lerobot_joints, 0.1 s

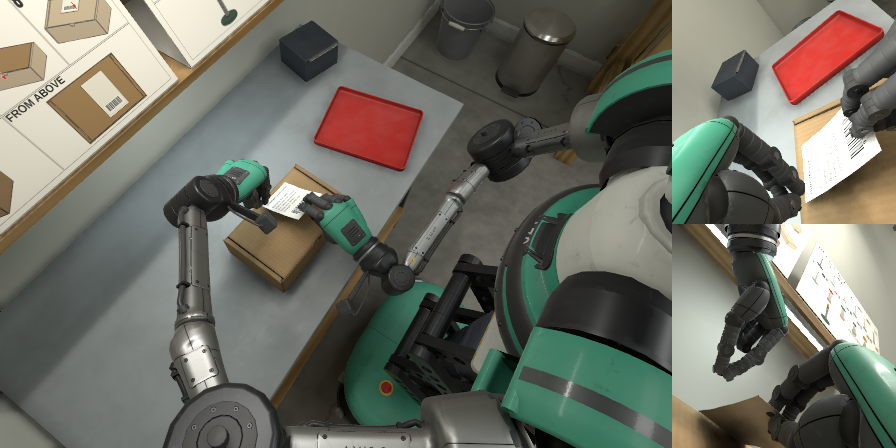R joints 37 13 -90 96 -63 -99 90, 445 31 130, 84 -22 -49, 49 -3 87, 0, tips 15 42 123, 23 53 125, 6 53 124, -10 43 56, -22 42 51. L joints 91 40 -105 82 127 -42 -56, 530 73 138, 1 -10 -99, -21 97 -10, 0, tips 15 -41 124, 24 -50 125, 7 -50 125, -9 -41 60, -21 -40 55. Torso joints 315. Base. Camera 227 320 814, 20 -38 -90, -83 -55 5
{"right_j1.pos": 37.3, "right_j2.pos": 13.1, "right_j3.pos": -90.5, "right_j4.pos": 96.1, "right_j5.pos": -62.9, "right_j6.pos": -98.6, "right_j7.pos": 90.2, "right_grip.pos": 0, "right_thumb_x.pos": 14.9, "right_thumb_y.pos": 42.3, "right_thumb_z.pos": 123.2, "right_index_x.pos": 23.1, "right_index_y.pos": 53.4, "right_index_z.pos": 124.7, "right_middle_x.pos": 6.2, "right_middle_y.pos": 52.7, "right_middle_z.pos": 124.3, "right_ring_x.pos": -10.0, "right_ring_y.pos": 42.8, "right_ring_z.pos": 56.2, "right_little_x.pos": -22.1, "right_little_y.pos": 42.4, "right_little_z.pos": 50.9, "left_j1.pos": 90.7, "left_j2.pos": 40.0, "left_j3.pos": -105.3, "left_j4.pos": 82.0, "left_j5.pos": 126.9, "left_j6.pos": -42.3, "left_j7.pos": -56.1, "left_grip.pos": 0, "left_thumb_x.pos": 15.4, "left_thumb_y.pos": -41.2, "left_thumb_z.pos": 124.0, "left_index_x.pos": 24.2, "left_index_y.pos": -50.0, "left_index_z.pos": 125.3, "left_middle_x.pos": 6.7, "left_middle_y.pos": -50.1, "left_middle_z.pos": 125.0, "left_ring_x.pos": -9.5, "left_ring_y.pos": -40.8, "left_ring_z.pos": 60.3, "left_little_x.pos": -21.4, "left_little_y.pos": -40.3, "left_little_z.pos": 54.6, "t1.pos": 314.6, "forward.pos": 0.0, "left.pos": 0.0, "turn_left.pos": 0.0}

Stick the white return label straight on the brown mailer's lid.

{"right_j1.pos": 35.7, "right_j2.pos": 13.1, "right_j3.pos": -90.3, "right_j4.pos": 96.1, "right_j5.pos": -61.3, "right_j6.pos": -98.2, "right_j7.pos": 89.8, "right_grip.pos": 0, "right_thumb_x.pos": 16.0, "right_thumb_y.pos": 53.6, "right_thumb_z.pos": 119.0, "right_index_x.pos": 21.8, "right_index_y.pos": 46.5, "right_index_z.pos": 122.0, "right_middle_x.pos": 5.5, "right_middle_y.pos": 45.3, "right_middle_z.pos": 120.3, "right_ring_x.pos": -10.2, "right_ring_y.pos": 42.2, "right_ring_z.pos": 56.1, "right_little_x.pos": -21.6, "right_little_y.pos": 41.9, "right_little_z.pos": 51.1, "left_j1.pos": 89.1, "left_j2.pos": 35.6, "left_j3.pos": -105.2, "left_j4.pos": 80.1, "left_j5.pos": 125.1, "left_j6.pos": -39.7, "left_j7.pos": -53.8, "left_grip.pos": 0, "left_thumb_x.pos": 15.3, "left_thumb_y.pos": -44.3, "left_thumb_z.pos": 123.1, "left_index_x.pos": 23.5, "left_index_y.pos": -48.0, "left_index_z.pos": 124.5, "left_middle_x.pos": 6.5, "left_middle_y.pos": -48.7, "left_middle_z.pos": 124.2, "left_ring_x.pos": -9.6, "left_ring_y.pos": -40.9, "left_ring_z.pos": 60.1, "left_little_x.pos": -20.8, "left_little_y.pos": -40.3, "left_little_z.pos": 55.1, "t1.pos": 314.6, "forward.pos": 0.0, "left.pos": 0.1, "turn_left.pos": 0.0}
